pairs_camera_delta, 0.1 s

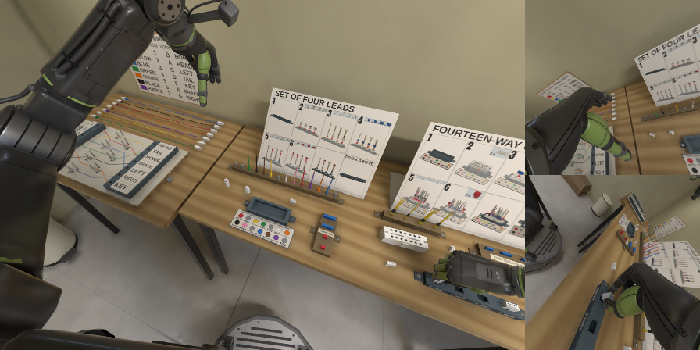R 465 269 546, 4 45 89, -92 -33 20, 2, tips 15 33 125, 16 57 126, 7 44 66, -10 42 58, -22 41 53. L -128 -210 513, 0 66 75, -10 75 -66, 96, tips 15 12 123, 21 -106 124, 4 -106 125, -13 -107 122, -28 -104 102. Base. Head 6 49. Camera 1427, 0 -66 -75

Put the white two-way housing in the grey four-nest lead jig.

R: position x=+0 y=+2 z=+4 rotation rx=-0.1 ry=+0.0 rz=+0.0 grip=-2 thumb thumb_x=+2 thumb_y=+6 thumb_z=-2 index index_x=+1 index_y=-6 index_z=-2 middle middle_x=+0 middle_y=+0 middle_z=+0 ring ring_x=+0 ring_y=+0 ring_z=+0 little little_x=+0 little_y=+0 little_z=+0 | L: position x=+0 y=+0 z=+0 | base forward=+0 left=+0 turn_left=+0.0
